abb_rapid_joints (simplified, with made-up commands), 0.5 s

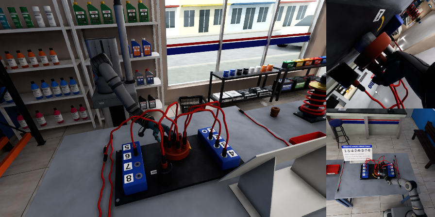R joints -4 67 23 87 -20 -54 -100, 654 254 104, 100 -8 -4, 8 100 -2, 27, tips 11 19 104, 17 59 106, 3 59 106. Torso joints 571. Base. Camera 1152 152 531, -86 18 -48, 24 97 -5
MoveAbsJ [-4.0,66.7,23.3,87.1,-20.3,-54.4,-100.2], v10, fine, tool0;
g_MoveTo 27.1;
Set_thumb [10.8,19.4,104.3];
Set_index [17.4,58.8,105.6];
Set_middle [2.5,59.4,105.7];
Set_torso [571.4];
Set_base [0.0,0.0,0.0];

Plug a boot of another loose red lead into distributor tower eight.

MoveAbsJ [-2.4,60.8,25.8,97.0,-17.1,-57.5,-103.7], v80, fine, tool0;
g_MoveTo 28.1;
Set_thumb [12.8,19.4,104.3];
Set_index [18.4,60.6,104.6];
Set_middle [3.9,59.6,104.6];
Set_base [-0.1,0.0,0.0];
